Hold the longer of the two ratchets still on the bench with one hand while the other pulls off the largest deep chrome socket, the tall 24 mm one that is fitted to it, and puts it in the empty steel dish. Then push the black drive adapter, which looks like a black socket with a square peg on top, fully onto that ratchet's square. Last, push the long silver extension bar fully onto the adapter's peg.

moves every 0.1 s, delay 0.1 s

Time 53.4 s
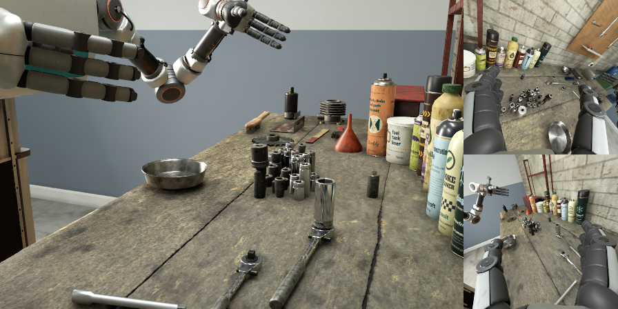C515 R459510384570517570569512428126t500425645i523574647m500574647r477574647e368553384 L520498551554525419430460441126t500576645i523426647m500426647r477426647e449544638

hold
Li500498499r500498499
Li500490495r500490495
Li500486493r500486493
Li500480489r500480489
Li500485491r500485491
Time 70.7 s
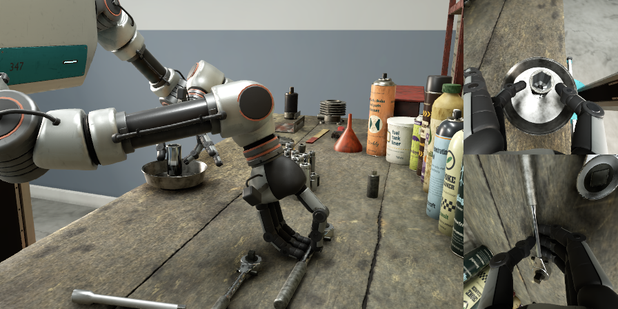C515 R529583416541589481419545538005t500483646i523505645m500505645r477506645e426537403 L468570504473568432407500536048t500533644i523403634m500468647r477399631e461553619

Lt500500501i500496496
L503500499i500498498
L505495503r500499499
L507489507r500498498
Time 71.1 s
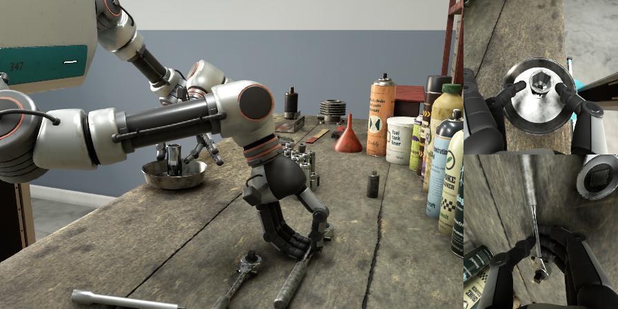C515 R529583416541589481419545538005t500483646i523505645m500505645r477506645e426537403 L468570504473568432407500536048t500534645i523398630m500468647r477399631e461553619

L510482510
L516478511500498500500t500498500m500502500r500498498
L527479507501494501500t500494499i500501501m500508499r500499499e508491504
L537483501500491501500t500498500i500499500m500502500r500498498
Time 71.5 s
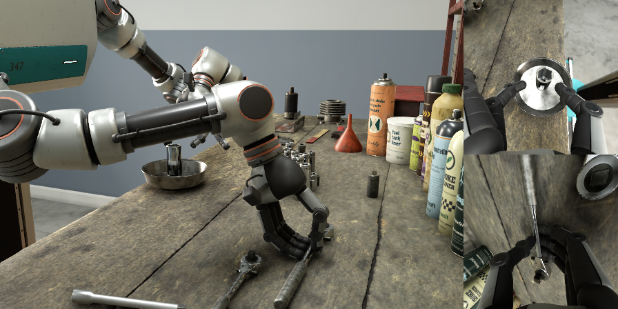C515 R529583416541589481419546538005t500483646i523505645m500505645r477506645e426537403 L475560509476568431405500532044t500532645i523397629m500470646r477399631e464548623

L546487496500489500500r500497497
L550491493500487500500t500501500
L552494492500486501500
L552496492500486500500
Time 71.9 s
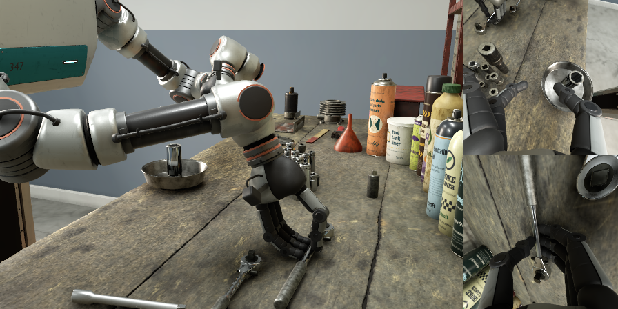C515 R529583416541589481419546538005t500483646i523505645m500505645r477506645e426537403 L495555507489568427401499514043t500531645i523398630m500471646r477400631e470546619

L552498492501486500500
L553500492501486500500
L553501491500486500500e512501482
L553503491500485500500
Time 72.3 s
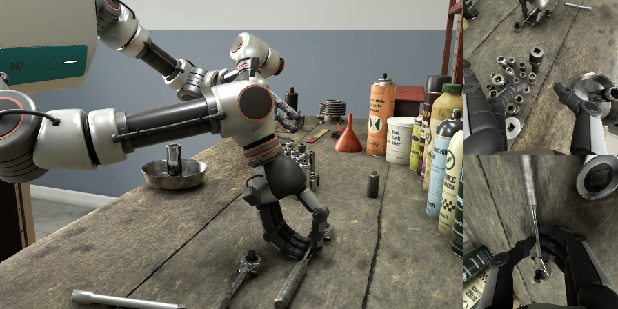C515 R529583416541589481419546538005t500483646i523505645m500505645r477506645e426537403 L517553504504568427400499494043t500531645i523398630m500471646r477400631e476545612

L552505491500485499500
L552506492501486499500
L553508492501486500500
L553510491500485500500
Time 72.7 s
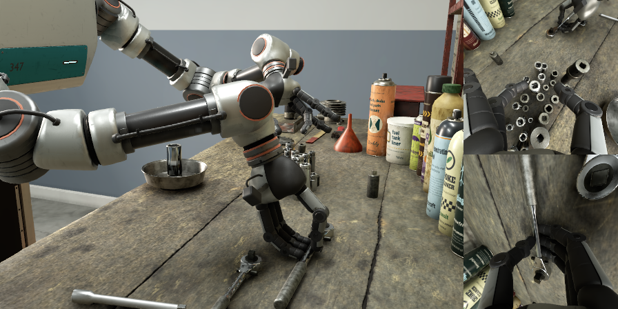C515 R529583416541589481419546538005t500483646i523505645m500505645r477506645e426538403 L536554502517568429403499476043t500531645i523398630m500471646r477400631e480544606

L552512491500485500500e510500476
L551514491501486499500
L546517490501488499500
L540518489500490499500
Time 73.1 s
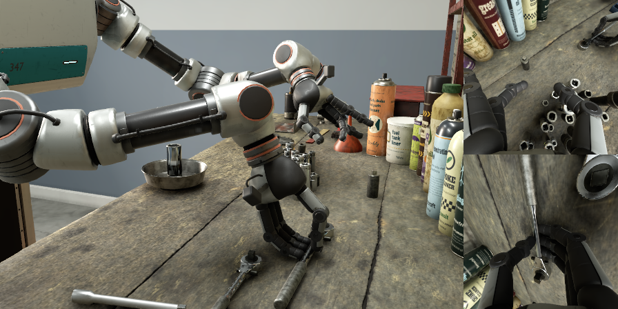C515 R529583416541589481419546538005t500483646i523505645m500505645r477506645e426538403 L560559498532568435411499455043t500531645i523398630m500471646r477400631e486542593

L531519486500493500500
L523520485501495500500
L515517487
L509512490
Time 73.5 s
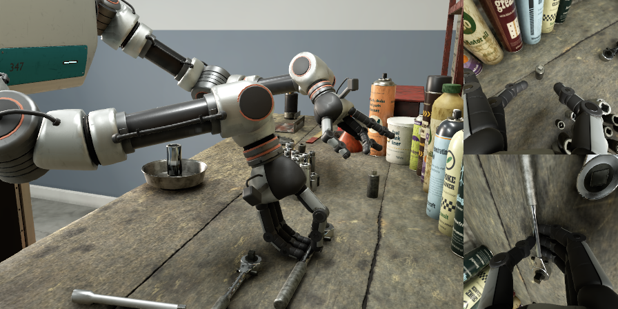C515 R529583416541589481419545538005t500483646i523505645m500505645r477506645e426538403 L569566493537568437414499449043t500531645i523398630m500471646r477400631e488542584

L506508494
hold
hold
hold
hold
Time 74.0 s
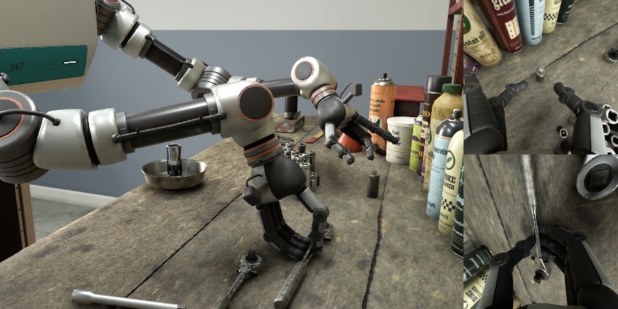C515 R529583416541589481419546538005t500483646i523505645m500505645r477506645e426538403 L570567492538568437414500448043t500531645i523398630m500471646r477400631e488542583

hold
L503504498
L503505498
hold
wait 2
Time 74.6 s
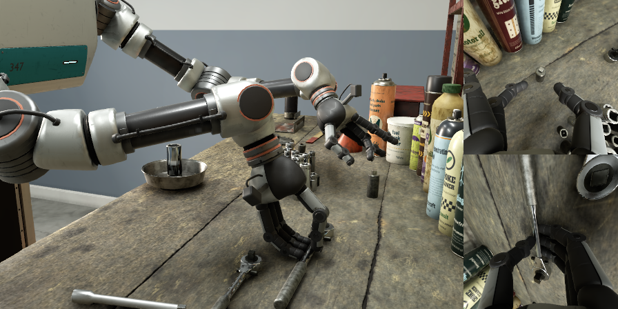C515 R529583416541589481419546538005t500483646i523505645m500505645r477506645e426538403 L570567492538568437414500448043t500531645i523398630m500471646r477400631e488542583

L505507494
L508512489t500498500m500502500r500498498
L509515486t500494499i500501500m500509498r500499499
L509515485500500500500t500498500i500499499m500502500r500498498
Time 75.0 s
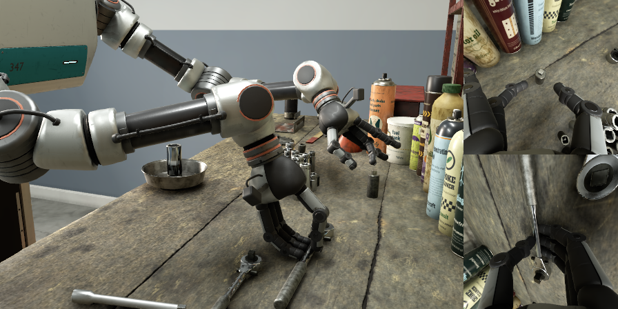C515 R529583416541589481419546538005t500483646i523505645m500505645r477506645e426538403 L571570489538568437414500448042t500531645i523398630m500471646r477400631e489542580

L510515486t500492499i500500499m500511498r500498499
L510515487t500498500i500497497m500500501r500497497
L509514490t500496500m500503501
L507511491t500496500m500502501
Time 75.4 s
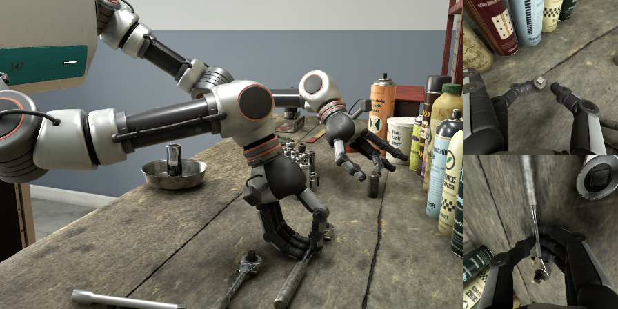C515 R529583416541589481419546538005t500483646i523505645m500505645r477506645e426538403 L574575483537568437414500449030t500525644i523401632m500478646r477399630e489542572

L505508494m500504500
Lt500496500m500505500
Lt500496500m500499500
hold
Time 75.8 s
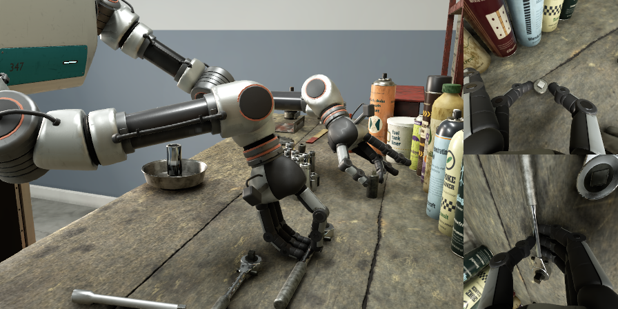C515 R529583416541589481419546538005t500483646i523505645m500505645r477506645e426538403 L575577482538568437414500448023t500522644i523401632m500481647r477398629e489541571

Lt500496501m500498500
Lt500496500
Lt500501500m500502500
Lt500488494i500498498m500522491r500503503
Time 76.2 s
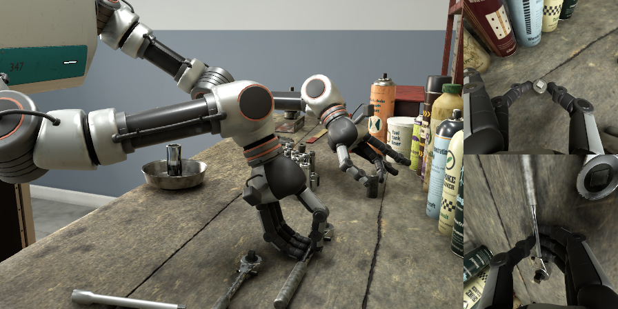C515 R529583416541589481419546538005t500483646i523505645m500505645r477506645e426538403 L575577482538568437414500448022t500518645i523401632m500479647r477398629e489541571

L503502499t500475487i500501501m500540478r500506505
L503495498t500466479i500504503m500548465r500506505
L502486497t500467480i500506504m500547466r500506505
L496480493500502500500t500467480i500506504m500547466r500506505e502497501
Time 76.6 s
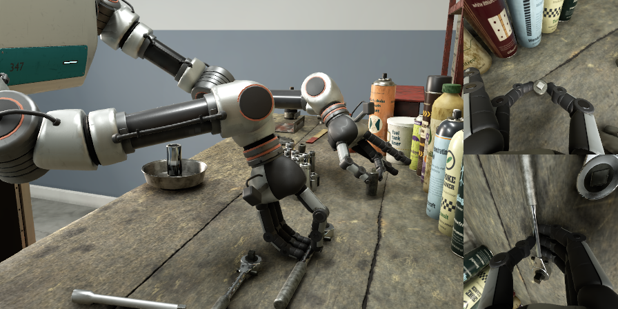C515 R529583416541589481419545538005t500483646i523505645m500505645r477506645e426538403 L575574482538568437414500448016t500516643i523404635m500483645r477403634e490541571

L488479487500505500500t500468481i500507504r500507505
L476484479501508500500i500507504r500507505
L467490472501511500500i500507504r500506504
L463494468500512500500i500507504r500506503
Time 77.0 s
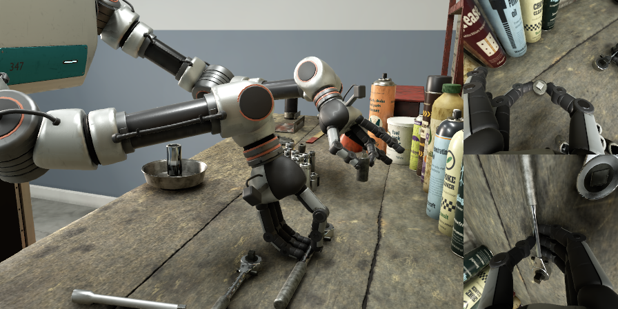C515 R529583416541589481419545538005t500483646i523505645m500505645r477506645e426537403 L566565476533568435410501456016t500516643i523413640m500483645r477410639e490540572

L462495467500512500500i500507504r500504502
L461496467501512500500i500507503r500503502e495507489
L462496468501513499500r500505502
L466497470500512500500
